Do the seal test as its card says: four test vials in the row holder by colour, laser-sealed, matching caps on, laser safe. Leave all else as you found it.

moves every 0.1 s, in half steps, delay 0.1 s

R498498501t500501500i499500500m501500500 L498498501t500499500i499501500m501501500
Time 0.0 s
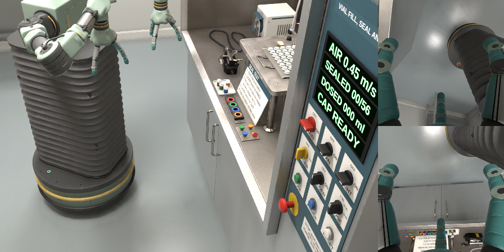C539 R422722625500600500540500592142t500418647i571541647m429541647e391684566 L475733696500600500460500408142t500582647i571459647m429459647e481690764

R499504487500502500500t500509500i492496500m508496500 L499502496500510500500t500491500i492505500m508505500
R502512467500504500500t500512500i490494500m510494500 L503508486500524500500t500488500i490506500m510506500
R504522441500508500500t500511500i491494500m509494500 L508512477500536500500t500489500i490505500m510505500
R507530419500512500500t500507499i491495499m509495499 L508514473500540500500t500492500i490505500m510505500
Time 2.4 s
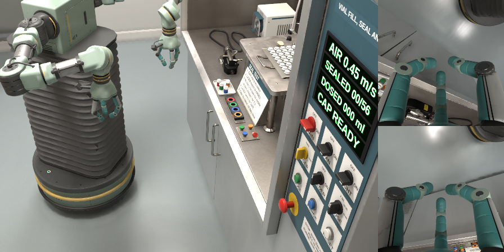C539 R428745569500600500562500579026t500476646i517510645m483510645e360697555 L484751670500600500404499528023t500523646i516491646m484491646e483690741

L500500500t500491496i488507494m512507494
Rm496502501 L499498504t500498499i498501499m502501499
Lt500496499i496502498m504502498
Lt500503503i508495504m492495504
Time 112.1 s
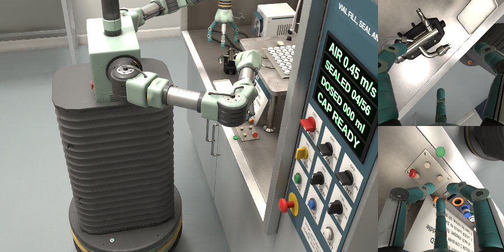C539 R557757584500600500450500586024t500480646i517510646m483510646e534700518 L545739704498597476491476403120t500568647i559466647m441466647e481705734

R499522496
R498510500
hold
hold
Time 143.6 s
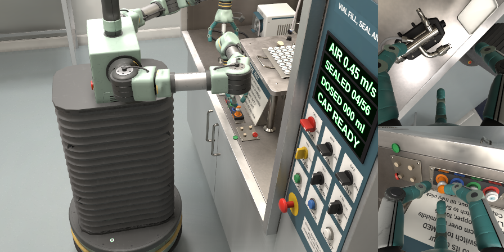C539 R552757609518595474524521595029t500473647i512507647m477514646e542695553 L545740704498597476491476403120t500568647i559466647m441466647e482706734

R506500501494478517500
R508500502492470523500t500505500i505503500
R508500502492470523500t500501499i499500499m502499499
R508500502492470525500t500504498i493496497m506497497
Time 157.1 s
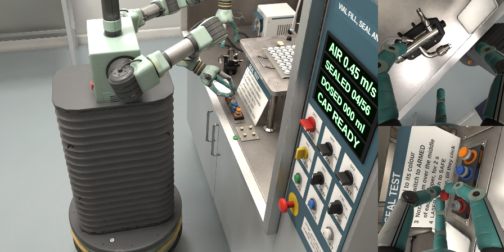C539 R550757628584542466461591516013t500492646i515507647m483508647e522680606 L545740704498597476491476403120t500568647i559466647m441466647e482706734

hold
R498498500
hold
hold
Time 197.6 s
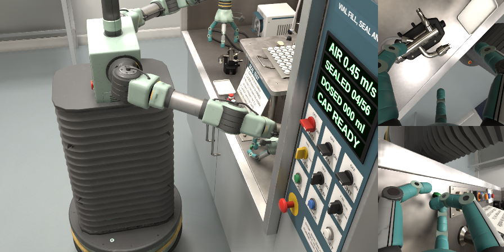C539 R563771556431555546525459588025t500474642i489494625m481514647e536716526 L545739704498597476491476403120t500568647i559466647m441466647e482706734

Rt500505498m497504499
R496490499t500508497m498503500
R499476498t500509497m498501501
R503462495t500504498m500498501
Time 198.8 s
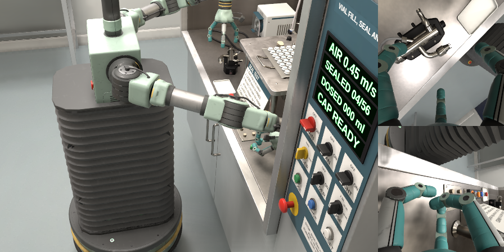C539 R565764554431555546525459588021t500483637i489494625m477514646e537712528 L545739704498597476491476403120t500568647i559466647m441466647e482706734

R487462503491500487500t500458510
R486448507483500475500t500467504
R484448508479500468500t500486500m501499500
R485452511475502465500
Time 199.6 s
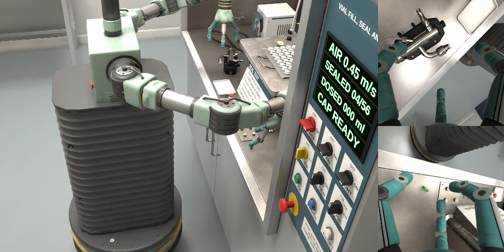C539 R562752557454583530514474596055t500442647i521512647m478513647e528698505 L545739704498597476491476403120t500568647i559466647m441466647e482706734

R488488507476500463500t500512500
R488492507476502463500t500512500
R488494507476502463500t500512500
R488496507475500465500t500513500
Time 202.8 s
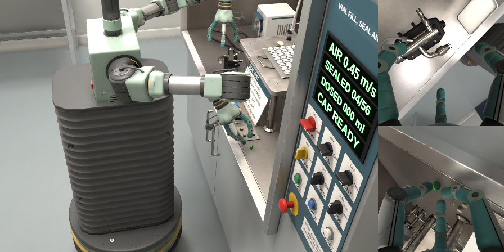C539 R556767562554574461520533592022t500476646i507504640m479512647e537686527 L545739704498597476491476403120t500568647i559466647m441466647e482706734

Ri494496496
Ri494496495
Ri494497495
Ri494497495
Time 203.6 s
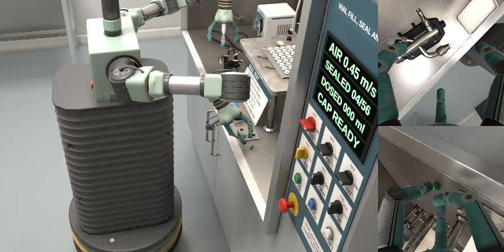C539 R556768562554574461520533592021t500476646i494497630m479512647e537686527 L545739704498597476491476403120t500568647i559466647m441466647e482706734

R518520486i497498497e499506494
R515516487i498499498e498512489
R513514489500500502500e498512489
R509512490e499508494
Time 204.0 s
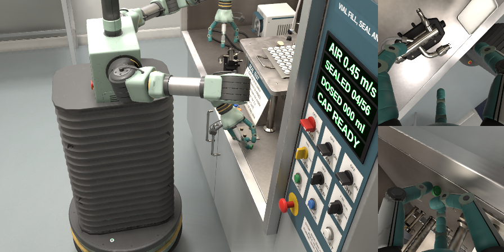C539 R560772559555574461519533592025t500476646i490494626m479512647e536687525 L545740704498597476491476403120t500568647i559466647m441466647e482706734

hold
hold
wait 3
Rt500503502m503498501
Rt500504501m504497500
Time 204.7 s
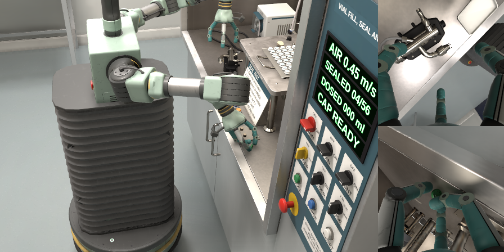C539 R561773558554575461519534592025t500476646i489494625m479512647e536688525 L545739704498597476491476403120t500568647i559466647m441466647e482706734

Rt500506500m505497499
Rt500507499m506497498
Rt500507499m505497499
Rt500507499m505496498
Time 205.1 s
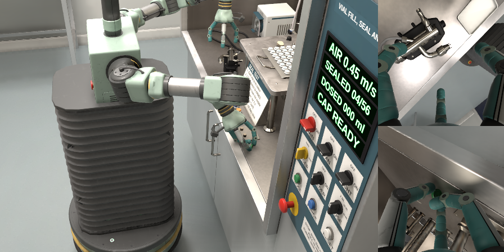C539 R561773558554575461519534592018t500481647i489494625m483510646e536688525 L545739704498597476491476403120t500568647i559466647m441466647e482706734

Rt500508498
hold
hold
R493484504500498498500m505495498
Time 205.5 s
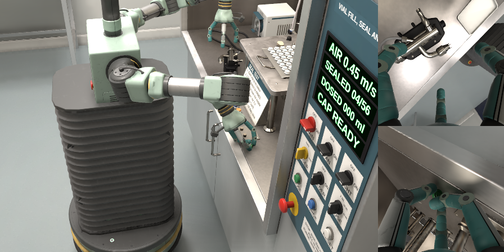C539 R561773558554575461519534592016t500484648i489494625m484511647e536688525 L545739704498597476491476403120t500568647i559466647m441466647e482706734

R485468511502500499500e498490500
R482458524509504506500e496494493
R482460533515512516500e494500482
R484466541519516523500
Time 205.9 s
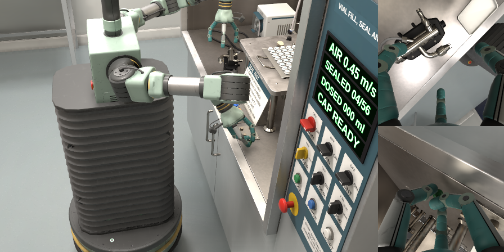C539 R559769561553576462519532593016t500485648i489494625m484512647e536686524 L545739704498597476491476403120t500568647i559466647m441466647e482706734

R484470548523518526500
R483470552526518527500
R483472552526518527500
R484472550526518527500
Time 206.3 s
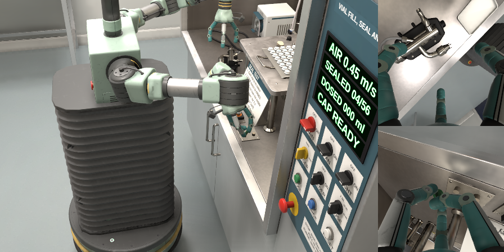C539 R556763570537588469525523594016t500485648i489494625m484512647e535687522 L545739704498597476491476403120t500568647i559466647m441466647e482706734

R486474550526518529500
R488476551528518527500
R490480551529518525500
R492484550532518522500
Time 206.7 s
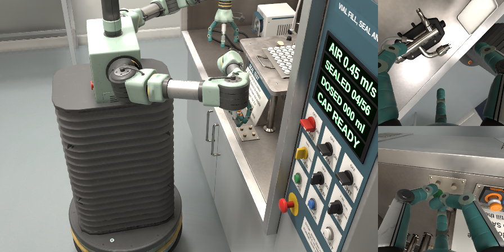C539 R553760578519596479532514594016t500485648i489494625m484512647e535689522 L545739704498597476491476403120t500568647i559466647m441466647e482706734

R495486548532518520500
R495488548532518520500
R495488548532518520500
R494490550532518520500
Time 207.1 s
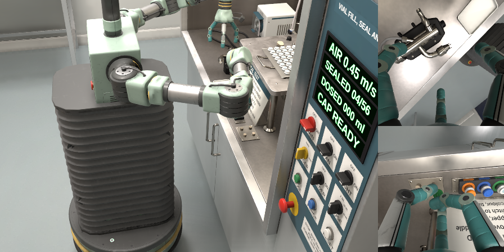C539 R551757590502600500543499590016t500485648i489494625m484512647e536695521 L545739704498597476491476403120t500568647i559466647m441466647e482706734

R495490548532518520500
R497492549532518520500
R496496550535518517500e496568499
R498502551536518515500e492602506
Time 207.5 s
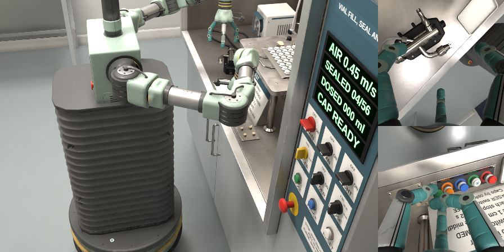C539 R550755600490597520554488583016t500485648i489494625m484512647e536703520 L545739704498597476491476403120t500568647i559466647m441466647e482706734

R500504551536518513500e486630515
R502506550536518513500e479638526
R505506548536518511500e473634535
R502508550536518511500e467626542
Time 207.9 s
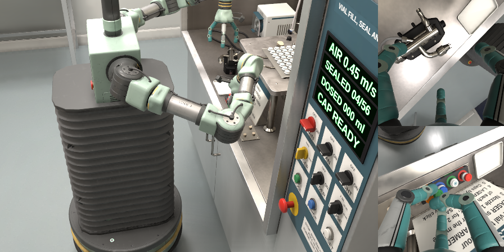C539 R550756610485589543565476572016t500485648i489494625m484512647e533724522 L545740704498597476491476403120t500568647i559466647m441466647e482706734

R502508550536518511500e462618546
R501506546535518510500e460604548
R503504540531516509500e463586544
R502502525519510507500e476552531
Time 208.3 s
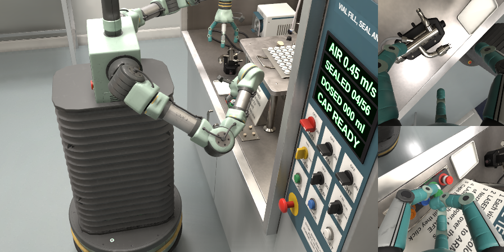C539 R551757619485577562574467559016t500485648i489494625m484512647e527746530 L545739704498597476491476403120t500568647i559466647m441466647e482706734

hold
hold
R496498499500500498500
hold
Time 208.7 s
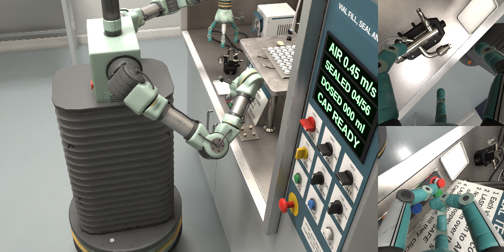C539 R552757624485570570578464551016t500485648i489494625m484512647e524752534 L545739704498597476491476403120t500568647i559466647m441466647e482706734

hold
Ri503502504
Ri505503505
Ri505503505
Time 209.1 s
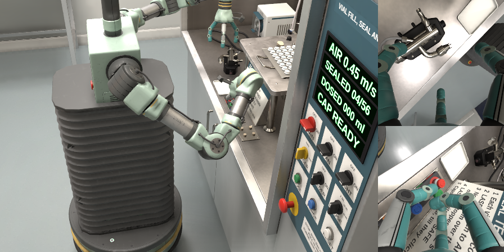C539 R551758624486570571578464551016t500485648i489494625m484512647e523752534 L545739704498597476491476403120t500568647i559466647m441466647e482706734

Ri504502504
Ri503501503
Ri502501503
hold
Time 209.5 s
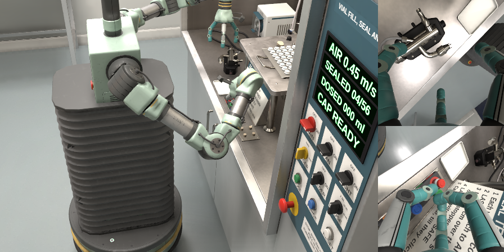C539 R551758624486570570578464551011t500485648i495497632m484512647e523752534 L545739704498597476491476403120t500568647i559466647m441466647e482706734

hold
hold
Ri501501502
hold
Ri501501502
Ri502501502
Ri502501502
Ri501501502
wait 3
R499508496500500502500i502501503
R500516492
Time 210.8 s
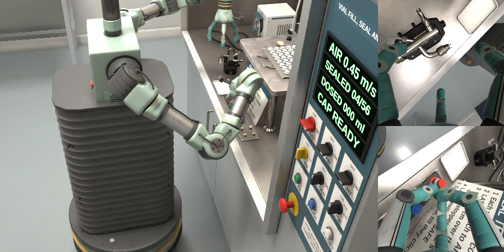C539 R551758624486570570578464551009t500485648i499500638m484512647e523752534 L545739704498597476491476403120t500568647i559466647m441466647e482706734

R500520492i502501503
R499514496i503501503
R499510498i503501503
R499508498
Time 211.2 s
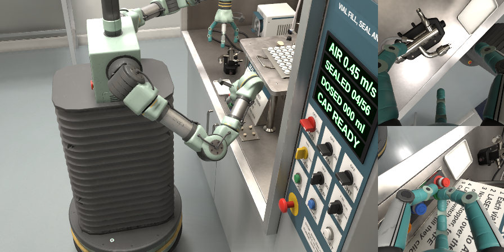C539 R552761623485570570578465551009t500485648i501501641m484512647e522754533 L545739704498597476491476403120t500568647i559466647m441466647e482706734

R499508498
R498508500
R498506500
hold
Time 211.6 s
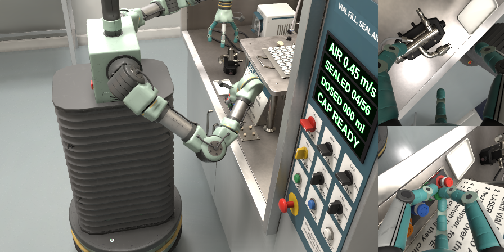C539 R552763623485570570578465551010t500486647i503502644m484512647e521755533 L545739704498597476491476403120t500568647i559466647m441466647e482706734

hold
hold
R498504500
hold
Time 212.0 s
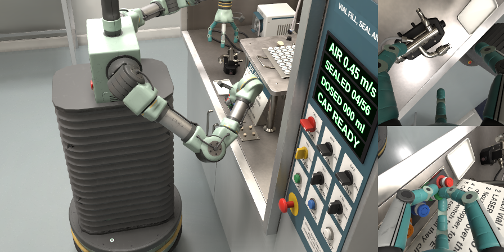C539 R552763623485570570578465551010t500486647i504502644m484513647e521755533 L545739704498597476491476403120t500568647i559466647m441466647e482706734

hold
R500504498
hold
Ri499500500
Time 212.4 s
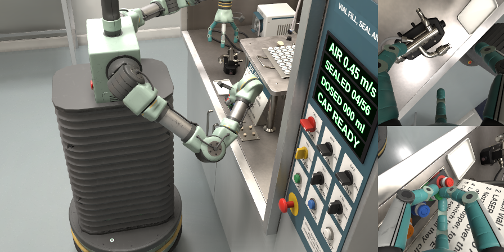C539 R552763623485569570578464551010t500486647i504502644m484513647e521755533 L545739704498597476491476403120t500568647i559466647m441466647e482706734

R498504500
Ri498499501
R498506500
R498508500
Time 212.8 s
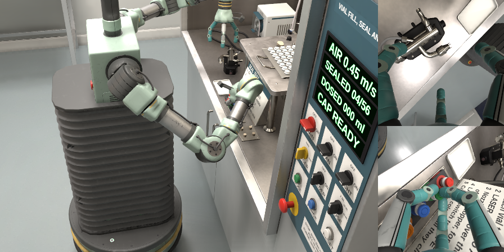C539 R552763623485569571578464551010t500486647i504502645m484513647e521755533 L545739704498597476491476403120t500568647i559466647m441466647e482706734

Ri500500499
hold
hold
hold
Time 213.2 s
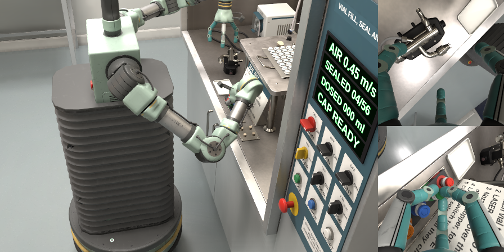C539 R551763623485569571578464551010t500487647i505503645m485513647e521755533 L545739704498597476491476403120t500568647i559466647m441466647e482706734

hold
Ri499499498
hold
R500498498
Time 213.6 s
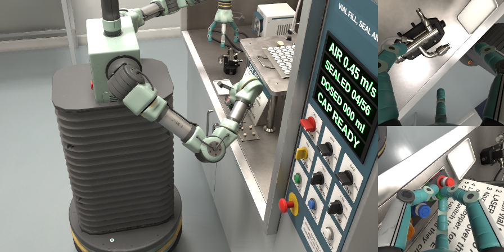C539 R551764623485569571578464551011t500487647i506504644m485513647e521755533 L545739704498597476491476403120t500568647i559466647m441466647e482706734

R499490498
R499486496
R498484493
R498486493
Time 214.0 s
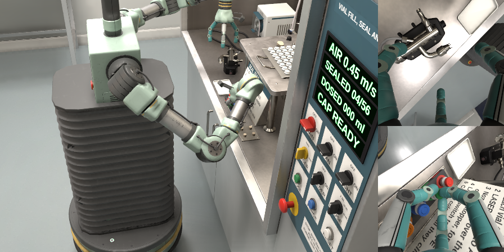C539 R552763622485570570578465551010t500486647i505503643m485512647e522755532 L545740704498597476491476403120t500568647i559466647m441466647e482706734

hold
hold
hold
R499502496
R497506495
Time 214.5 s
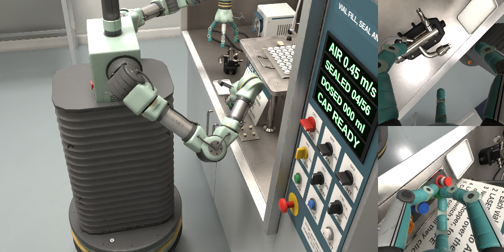C539 R551761622485570570578465551010t500486647i505503643m485512647e522754532 L545739704498597476491476403120t500568647i559466647m441466647e482706734

R497508495
R499508498
R499508498
R498508500
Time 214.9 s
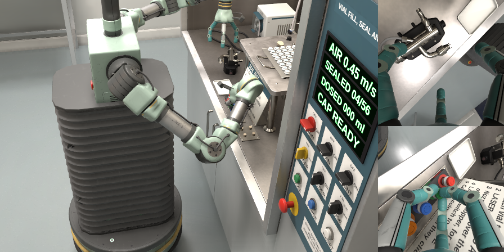C539 R551763621485570570578465551010t500486647i505503643m485512647e521755531 L545739704498597476491476403120t500568647i559466647m441466647e482706734

hold
hold
Ri499500499
hold
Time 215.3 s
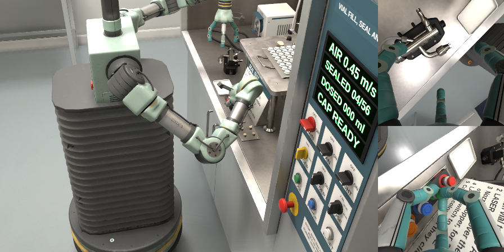C539 R551763621485569571578464551010t500486647i505503643m485512647e521755531 L545739704498597476491476403120t500568647i559466647m441466647e482706734

hold
Rt500502499i500500499m502497499
Rt500499500i500500501m500499500
Rt500498500i501501500m498500500
R499502498t500497500i502501500m497501500
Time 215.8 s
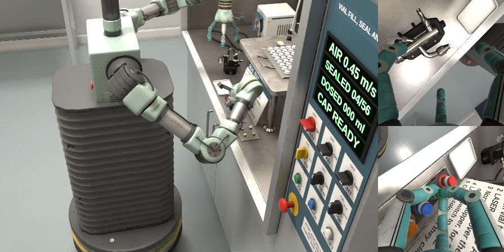C539 R551764621485569570578464551012t500485647i507503643m486513647e521755531 L545739704498597476491476403120t500568647i559466647m441466647e482706734

Rt500496500i503502500m496502500
Rt500492500i509505501m493503500
Rt500492500i513508503m494501500
Rm497499500
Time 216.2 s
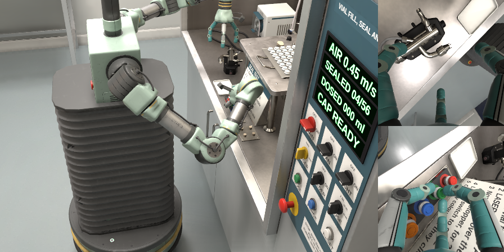C539 R551764621485570570578465551021t500480647i511506644m481515647e521755531 L545739704498597476491476403120t500568647i559466647m441466647e482706734

Ri506504502m500498500
hold
R499490494
R502478484
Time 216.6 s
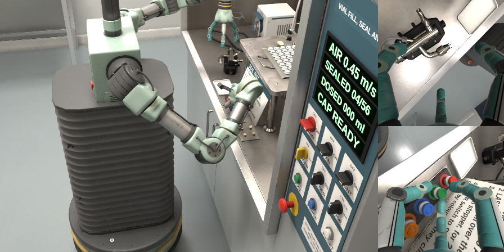C539 R551764621485570570578465551034t500475647i521512646m479513647e521755531 L545739704498597476491476403120t500568647i559466647m441466647e482706734

R504464474t500500499
R503458470
R497458468
R488458466
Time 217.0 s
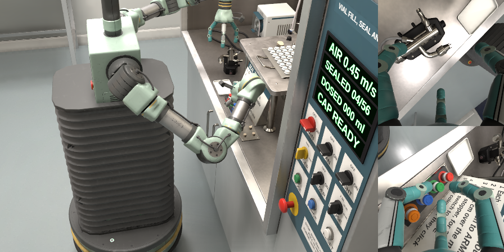C539 R552759618486570570578465551034t500475646i521512646m479513647e522752529 L545739704498597476491476403120t500568647i559466647m441466647e482706734

R474452461
R455446454e492498475
R444442450e487510485
R442444449e487516495
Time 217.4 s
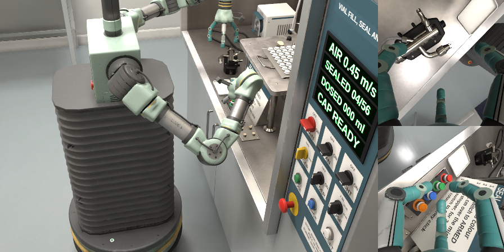C539 R548751611486570570578465551034t500475646i521512646m479513647e522750523 L545739704498597476491476403120t500568647i559466647m441466647e482706734

R451452457e492510498
R460464468e494506499
R474476479e498502500
hold
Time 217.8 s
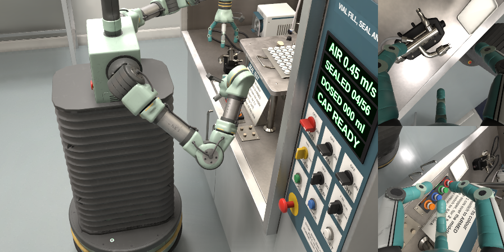C539 R538742602486570570578464551034t500475646i521512646m479513647e519752522 L545739704498597476491476403120t500568647i559466647m441466647e482706734

R495494495
hold
hold
R498498500
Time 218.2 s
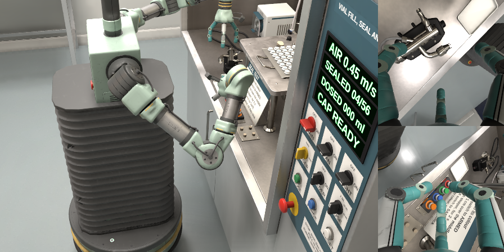C539 R538741601485570570578465551034t500475646i521512646m479513647e519752522 L545740704498597476491476403120t500568647i559466647m441466647e482706734

hold
hold
hold
hold
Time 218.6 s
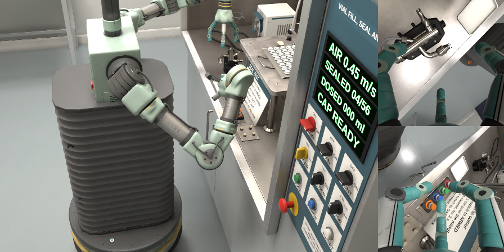C539 R538741601485570570578465551034t500475646i521512646m479513647e519752522 L545739704498597476491476403120t500568647i559466647m441466647e482706734

done
